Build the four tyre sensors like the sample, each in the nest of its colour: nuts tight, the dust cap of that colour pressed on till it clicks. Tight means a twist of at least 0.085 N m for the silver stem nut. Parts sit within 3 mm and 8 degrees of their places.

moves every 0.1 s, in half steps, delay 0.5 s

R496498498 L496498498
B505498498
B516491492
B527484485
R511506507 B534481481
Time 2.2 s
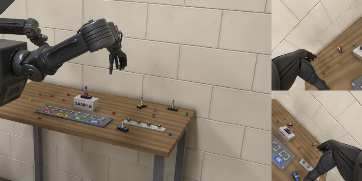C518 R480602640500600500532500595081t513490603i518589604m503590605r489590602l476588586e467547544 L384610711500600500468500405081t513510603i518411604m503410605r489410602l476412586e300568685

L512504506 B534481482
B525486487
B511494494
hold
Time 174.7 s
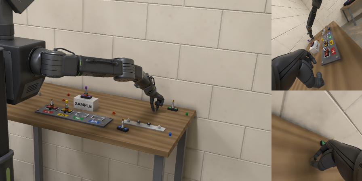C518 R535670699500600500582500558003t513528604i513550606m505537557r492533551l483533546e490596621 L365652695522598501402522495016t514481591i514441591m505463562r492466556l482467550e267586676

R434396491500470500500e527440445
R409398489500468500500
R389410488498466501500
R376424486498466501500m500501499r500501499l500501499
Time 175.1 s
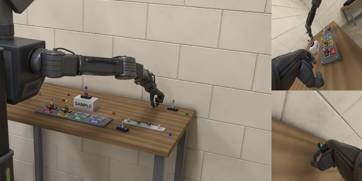C518 R535664699500600500580500560003t513528605i514550606m505537555r492533549l482533544e492594619 L365652695522598501402522495016t514481591i514441591m505463562r492466556l482467550e267586676

R368436485498466501500
R362446485500464503500
R359456485500464503500e503480482
R356462484500464503500
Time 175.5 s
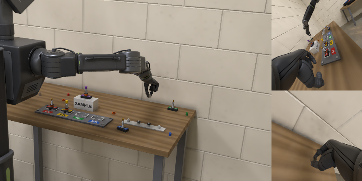C518 R521646698501600500568499573003t513528605i514550606m505537554r492534548l482534544e497583608 L365652695522598501402522495016t514481591i514441591m505463562r492466556l482467550e267586676

R356470484498466501500t502513496i501488496r500501500
R354474484498466501500
R354480484498464501500
R352484485498464501500e492486531
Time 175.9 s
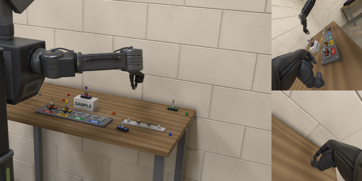C518 R500637696501600501552499585003t513528605i514550606m505538553r492535547l482535543e498580601 L365652695522598501402522495016t514481591i514441591m505463562r492466556l482467550e267586676

R354488484498464501500e489482539
R351492484500464503500
R352498483500464503500
R352502483500466503500
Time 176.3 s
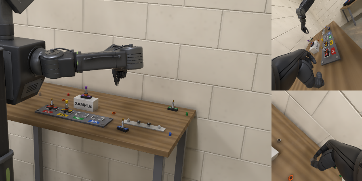C518 R476632693501600500534499594003t513528605i513550606m505538553r492536547l482535543e498578602 L365652695521598501402522495016t514481591i514441591m505463562r492466556l482467550e267586676

R354506484498466501500
R354512484498466501500e463494582
R354518484498464501500e459500586
R355524483498464501500e447502591
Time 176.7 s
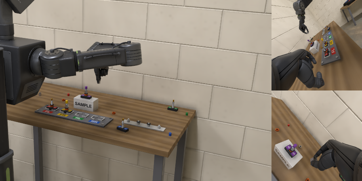C518 R452631691501600500515499599003t513529605i513550606m505538553r492536547l482535543e496575609 L365652695522598501402522495016t514481591i514441591m505463562r492466556l482467550e267586676

R359532485500464503500
R364544483501466502500
R381556485501468502500
R406568486501470502500
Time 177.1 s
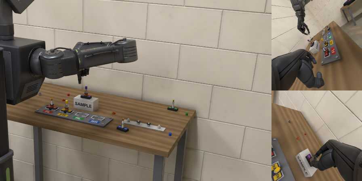C518 R428633689501600500495500600003t513529605i513550606m505538553r492536547l482535543e490575622 L365652695521598501402522495016t514481591i514441591m505463562r492466556l482467550e267586676

R438568490500478503500
R468560494500486503500e478536524
R489542496e489526509
R497522497
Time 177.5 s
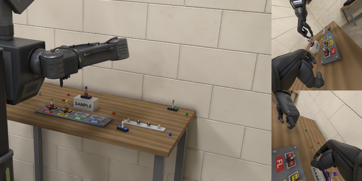C518 R405639686501600500476500597003t513529605i513550606m505538553r492536547l482535543e480578637 L365652695522598501402522495016t514481591i514441591m505463562r492466556l482467550e267586676

hold
hold
hold
hold
